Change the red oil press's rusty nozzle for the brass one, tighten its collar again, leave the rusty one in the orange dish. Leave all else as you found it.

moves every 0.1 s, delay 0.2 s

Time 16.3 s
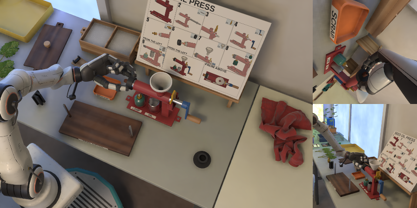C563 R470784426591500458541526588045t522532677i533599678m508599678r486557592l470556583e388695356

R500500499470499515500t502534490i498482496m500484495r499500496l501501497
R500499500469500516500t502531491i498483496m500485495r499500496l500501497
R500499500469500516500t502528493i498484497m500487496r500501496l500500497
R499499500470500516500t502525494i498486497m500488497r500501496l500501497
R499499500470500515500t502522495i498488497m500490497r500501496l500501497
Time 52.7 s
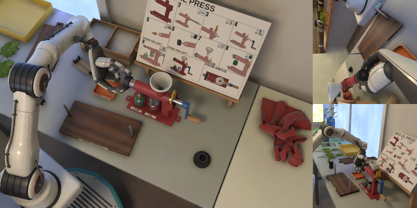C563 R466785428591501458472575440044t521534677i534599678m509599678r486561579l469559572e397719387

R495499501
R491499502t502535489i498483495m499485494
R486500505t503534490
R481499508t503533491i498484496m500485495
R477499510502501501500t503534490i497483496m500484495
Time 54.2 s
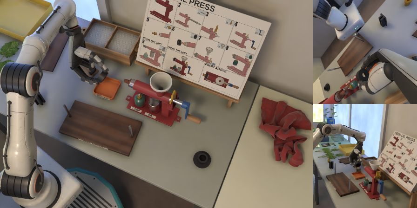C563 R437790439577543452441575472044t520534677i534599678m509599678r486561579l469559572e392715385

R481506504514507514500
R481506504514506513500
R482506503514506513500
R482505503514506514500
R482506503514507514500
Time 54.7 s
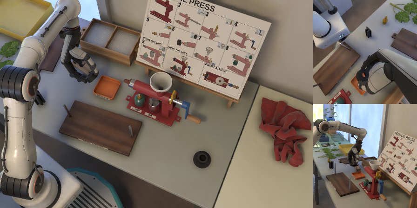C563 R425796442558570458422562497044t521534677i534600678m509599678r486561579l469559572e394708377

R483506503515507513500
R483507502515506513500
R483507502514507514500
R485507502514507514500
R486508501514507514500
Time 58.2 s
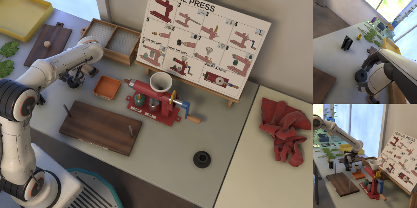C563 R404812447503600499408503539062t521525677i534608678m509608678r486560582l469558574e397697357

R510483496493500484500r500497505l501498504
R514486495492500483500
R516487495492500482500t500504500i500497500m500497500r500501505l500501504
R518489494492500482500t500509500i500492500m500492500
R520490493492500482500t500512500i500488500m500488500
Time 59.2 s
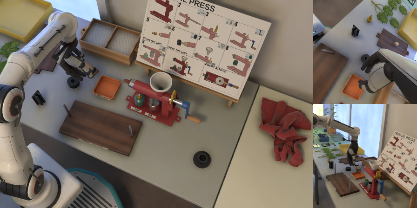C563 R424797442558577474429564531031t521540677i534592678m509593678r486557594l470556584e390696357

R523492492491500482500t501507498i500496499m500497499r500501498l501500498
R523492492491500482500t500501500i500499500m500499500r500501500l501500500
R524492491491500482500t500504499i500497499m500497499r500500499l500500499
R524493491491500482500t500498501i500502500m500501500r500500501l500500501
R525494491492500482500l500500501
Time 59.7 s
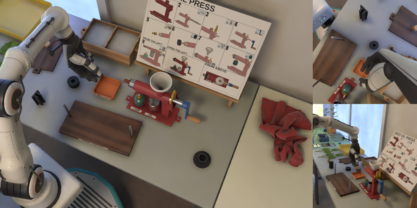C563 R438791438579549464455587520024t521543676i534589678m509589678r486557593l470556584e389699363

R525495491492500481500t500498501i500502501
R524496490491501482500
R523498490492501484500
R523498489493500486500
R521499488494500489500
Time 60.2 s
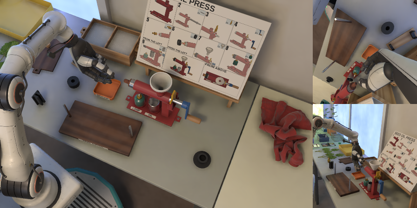C563 R452786434589515458486599507026t521542677i534590678m509590678r486557594l470556585e389703370

R520500489496500493500
R518500490
R516500490
R512500492
R508499495t500503500i500496500m500498500
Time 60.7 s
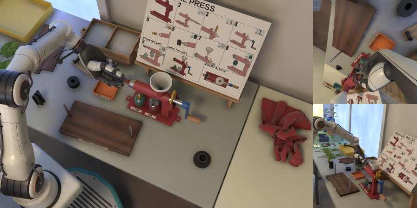C563 R463784429590500457501600500026t521542677i534590678m509590678r486557594l470556585e391704371

R504499497t500506500i500494500m500496500
Ri500494500m500496500
Rt500505500i500494500m500496500
Rt500504500i500494500m500496500
Rt500504500i500494499m500496500
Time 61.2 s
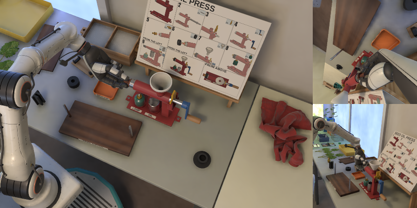C563 R466784428590500457500600500016t522548677i534584678m509586678r486557594l470556585e392703370

R500499498t500505500i500493499m500496500
Rt500500499i500499499m500496500
Rt500499499m500495500
Rt500506498i499497499m500499499
R499499499t501512498i499494499m500498499r500500496l500501497
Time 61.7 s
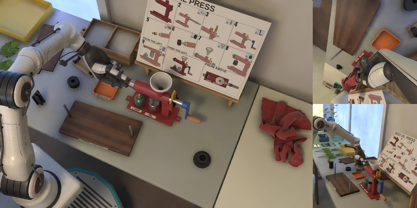C563 R466784428590500457500600500009t521550677i534579678m509581678r486557594l470556585e392703370

R497499500t501513497m500498498l501501496
R493499502i499494498m500496498r500500496
R489500504t501511496i498493497m500495497r500500496l501501496
R484500506t501509498i498494498r499500496
R482499507r499500496l500501497
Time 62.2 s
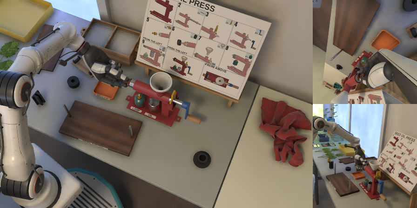C563 R464784429590500457500600500006t521553676i534578678m509582678r486557589l470557581e391704371

R480499508502500502500r500501496l500501497
R481499508505500505500t501510497m499496498r500501496l500501497
R483499506509501507500t502511497r500501496l500501497
R486499504511501510500t502512496i498493498m500495498l500501497
R490499502513501512500t502513496i498492497m500494498r500502498
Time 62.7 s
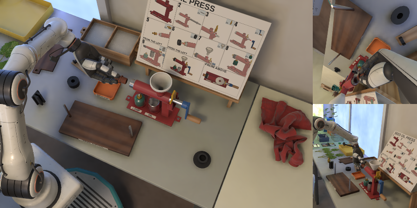C563 R454785433590506458496600505006t521553677i534578678m509581677r486558583l469558575e388703370

R493500500514502513500
R495500499514502514500r499502499l500500499
R496500498515502514500r499502499
R498499498515502514500
R499499497515501514500
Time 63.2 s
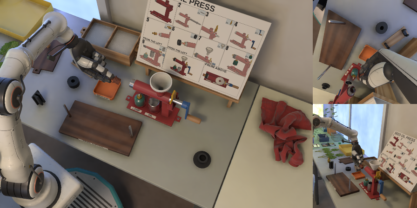C563 R448787435584536460474592528005t521553677i534578678m509581678r486560580l469559572e389697359

R500499497515501513500
R500499497515502513500
R500499497515502513500
R500499497515501513500
R500500496515501514500
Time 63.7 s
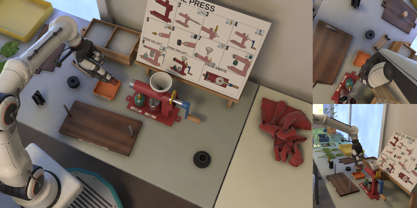C563 R447789435571565472454573551005t521553677i534578678m509581678r485561580l468559572e390692345

R500500496515502514500
R501500497515502514500
R501500497514502513500
R500501496514502513500
R499503496514502513500
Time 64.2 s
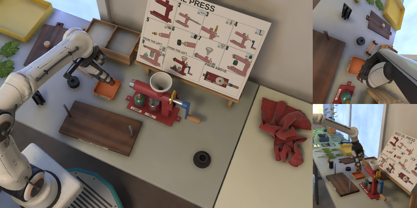C563 R445791435551585490441543568005t521553677i534578678m509581678r485561580l468559572e389690335

R500504497514502513500
R499506497514502513500
R498509497514503513500
R497512497513503512500
R498513497511502509500
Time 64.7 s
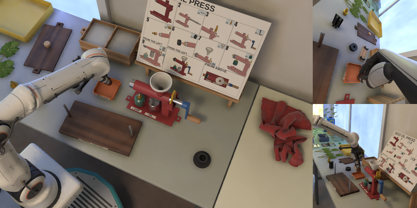C563 R443794435528595512436509577005t521553677i534578678m509581678r485561580l468559572e389690331

R499512498509502506500
R499509498505502504500
R499506499502501502500
R500502499
R500501499
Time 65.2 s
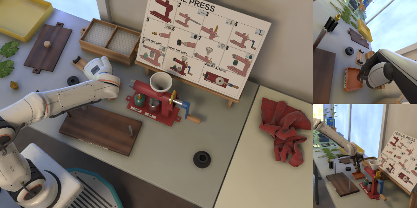C563 R441801435516595527440488579005t521553677i534578678m509581678r485561580l468559572e392690332

hold
hold
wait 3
R499498500
hold
hold
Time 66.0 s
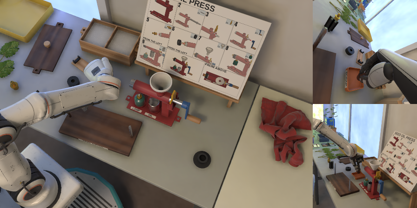C563 R441802435516595527440488579005t521553677i534578678m509581678r485561580l468559572e392690333

hold
R499502499
R498505499
R498508500
R498511500
R498514499
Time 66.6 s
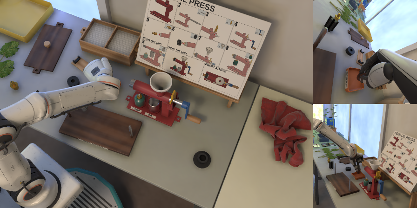C563 R441803435516595527440488579005t521553677i534578678m509581678r485561580l468559572e393690333

R498514499m500493497
R499510500
R500507499
R500504499
Rt502511496i499494498m499494497r500500499
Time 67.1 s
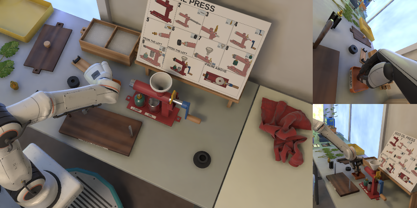C563 R440810435516595527440488579005t521553677i534578678m509581678r485561580l468559572e395691336

Rt502513496i498493498m499493497
hold
Rm500494497
Ri499493497
R500502499t502510497i499495498m500495498
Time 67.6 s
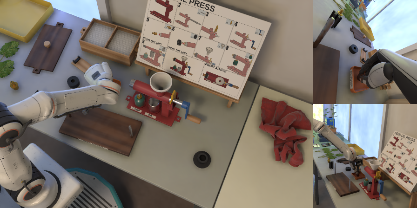C563 R440810435516595527440488579005t521553676i534577678m508581677r486561579l468559572e395691336

Rt501503499i500498499m500498499
R500501499500499500500t500499500i499501500m500501500
Rt500499500i499502500
Rt500498500i499502500m500502500
R500500498500499500500t500498500i500503500m500503500
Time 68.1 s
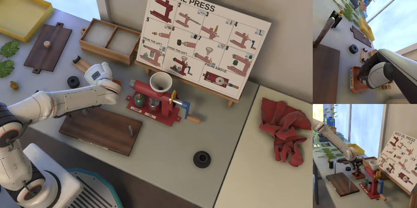C563 R440810435516595527439488578007t521551677i534578678m508582677r486561579l468559572e396691336

R500499498t500495500i500507500m500506500r500499502l500499502
R500497499t501490500i500515500m500513501
R499493500t501486500i500517500m500516501r500497509l501497507
R499488500t500488500i500513500m501512500r500498506l501499504
R497483500499499500500t500499500i500499500m501500500l502498508
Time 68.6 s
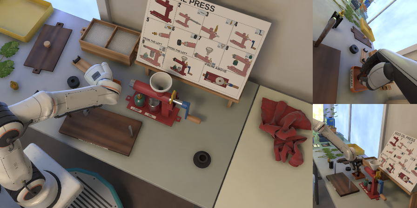C563 R440810435515595527438488578027t521544677i533590678m508593678r486560581l468558574e395691336

R490481501498496501500t500498500i500501500m501501500r500500503l501499506
R481481502497494501500t500496500i500503500m500503500l501499506
R469484504495493501500m500503500r500500503
R459488505495492502500r500500503
R451491506495492502500r500500503
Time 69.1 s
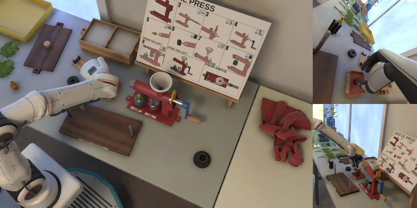C563 R434801436514596525434490574045t521534677i533599678m509601678r486558590l470555584e391690332

R449494505495493502500
R447495504496493502500r500499502
R447495503497493502500
R447496502497494502500
R446497502497495503500
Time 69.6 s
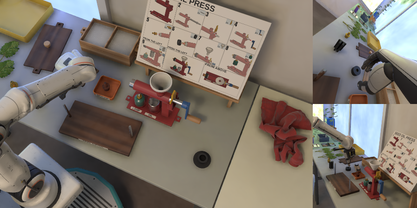C563 R406797438509598517424496565047t521532677i533601678m509601678r486557593l470555585e385689328

R446498503497495503500
R447497504498494503500
R447498504498494503500
R446499504498495503500
R446500504498495503500
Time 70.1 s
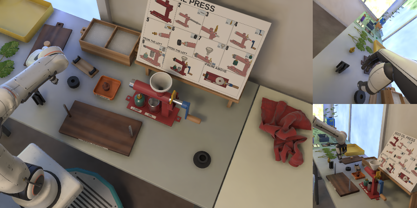C563 R377796440506599512418498557048t521532677i533601678m509601678r486557594l470555585e383689327

R448500503497494503500
R449502501496493503500
R453505500496492503500
R462507500497492503500
R473508501497494502500
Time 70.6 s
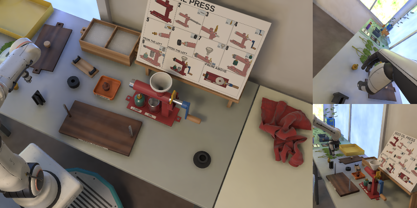C563 R348797441502600505412500547048t521532677i533601678m509601678r486557594l470555585e382690334

R485508500498496502500
R494506500499498502500
R499503499
R501500499500500501500
R501500499
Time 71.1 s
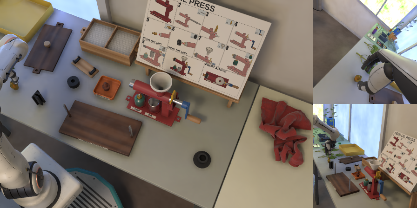C563 R338801441500600501408500540048t521532677i533601678m509601678r486557594l470555585e381691340

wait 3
R501499499
hold
hold
R501502501t500503500i500497500m500497500
R500505502t500509500i500491500m500492500
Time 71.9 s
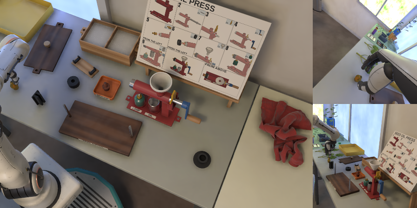C563 R338801441500600501408500540048t521532677i533601678m509601678r486557594l470555585e381691340

R500509503t500502500i500499500m500499500
R500511503t501506499i500497499m500497499r500501498l500500498
R500514502t500503500i500495500m500496500r500501500l501500500
R500514501i500495500m500495500
R500513500t500503500i500496500m500496500r500500501l500500501
